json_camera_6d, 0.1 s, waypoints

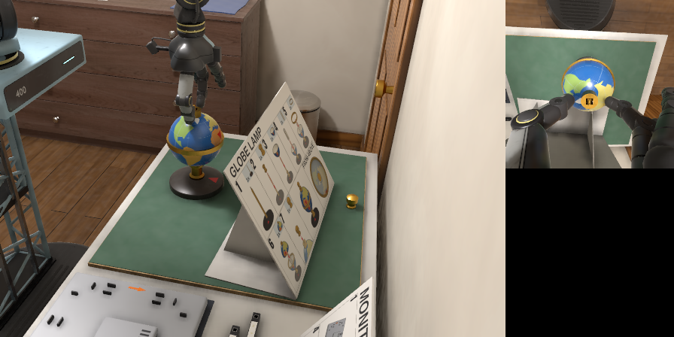R -135 -145 1158, -2 82 58, 23 -56 80, 53, tips 0 -39 176, 30 121 159, 0 37 178, -30 121 160. Base. Camera 745, 3 -84 -54
{"arm": {"position": [-0.135, -0.145, 1.158], "rotation": [-0.973, -0.150, 0.176, 0.230, -0.556, 0.799], "gripper": 0.053, "thumb": [0.000, -0.039, 0.176], "index": [0.030, 0.121, 0.159], "middle": [0.000, 0.037, 0.178], "ring": [-0.030, 0.121, 0.160]}, "base": [0.000, 0.000, 0.000]}

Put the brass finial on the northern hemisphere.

{"arm": {"position": [-0.129, -0.157, 1.148], "rotation": [-0.973, -0.150, 0.177, 0.231, -0.556, 0.799], "gripper": 0.054, "thumb": [0.000, -0.039, 0.176], "index": [0.030, 0.124, 0.157], "middle": [0.000, 0.038, 0.178], "ring": [-0.030, 0.124, 0.158]}, "base": [0.000, 0.000, 0.000]}
